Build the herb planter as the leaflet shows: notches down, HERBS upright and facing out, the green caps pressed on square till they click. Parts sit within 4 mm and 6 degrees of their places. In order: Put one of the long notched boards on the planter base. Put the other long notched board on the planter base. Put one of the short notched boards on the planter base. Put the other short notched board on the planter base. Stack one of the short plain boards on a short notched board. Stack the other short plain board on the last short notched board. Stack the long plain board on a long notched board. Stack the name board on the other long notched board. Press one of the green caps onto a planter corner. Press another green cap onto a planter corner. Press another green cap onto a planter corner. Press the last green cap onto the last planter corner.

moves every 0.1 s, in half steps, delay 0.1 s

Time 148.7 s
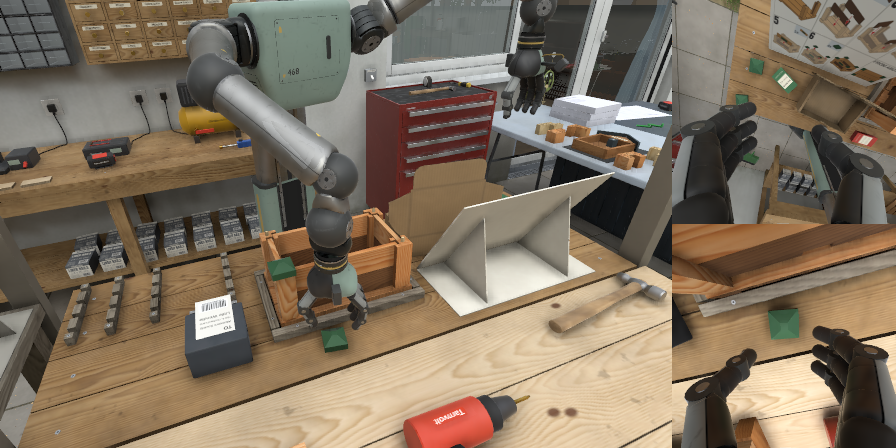C531 R493636383498599510598500518064t500459645i523541647m500541647r477540647e445528421 L619565497500600500418500443064t500542645i523460647m500460647r477460647e596477566

hold
hold
R501500502
hold
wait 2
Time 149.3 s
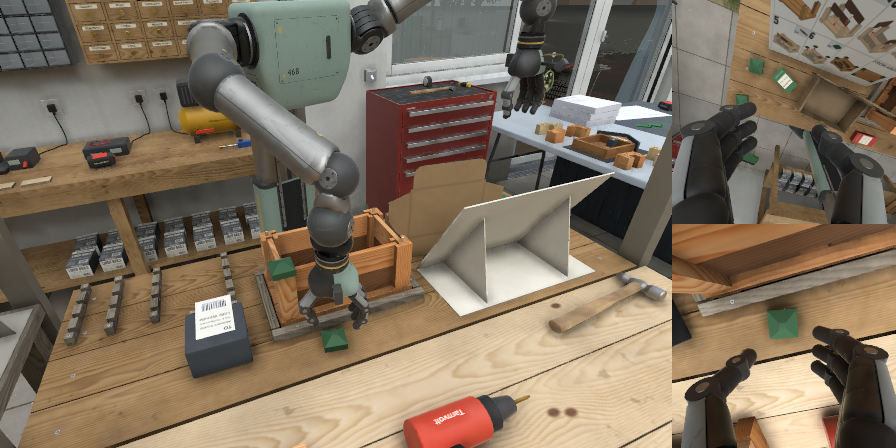C531 R493636383498599510598500518064t500459645i523541647m500541647r477540647e446528421 L619565497500600500418500443064t500542645i523460647m500460647r477460647e596477566

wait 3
R498512501
R498524501
R497540502503500501500
R497550502
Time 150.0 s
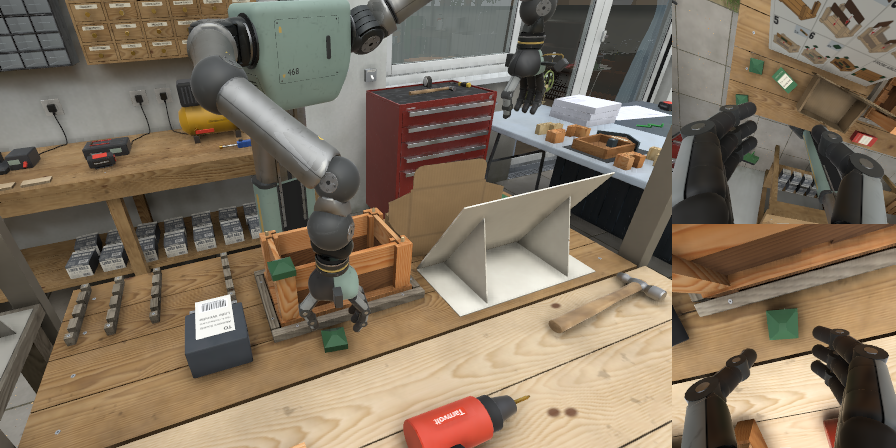C531 R493639383498599510598500518064t500459645i523541647m500541647r477540647e448532422 L619565497500600500418500443064t500542645i523460647m500460647r477460647e596477566

R499554506
R497550509
R495540511
R497530509t500502500i500498500m500498500r500498500
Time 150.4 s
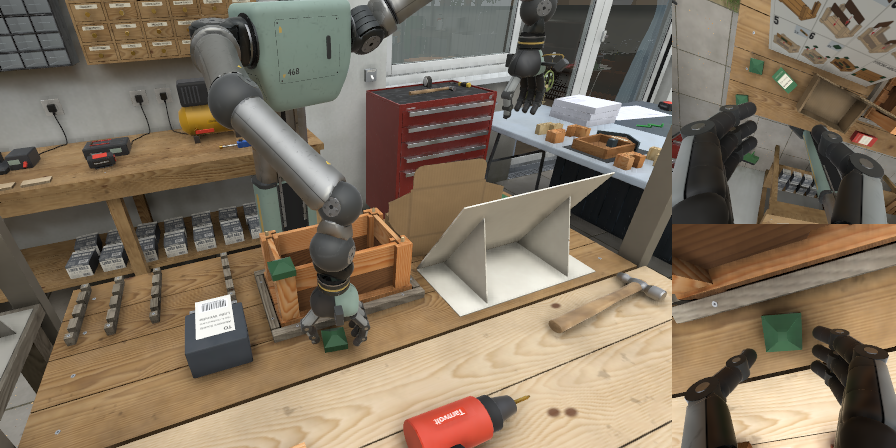C531 R493650384498599512598500518064t500459645i523541647m500541647r477540647e452540425 L619565497500600500418500443064t500542645i523460647m500460647r477460647e596477566

R497518507t500501500i500500499m500500499r500499500
R496512505t500506500i500497500m500497500r500497500
Rt500501500i500499500m500499500r500499500
Rt500501500
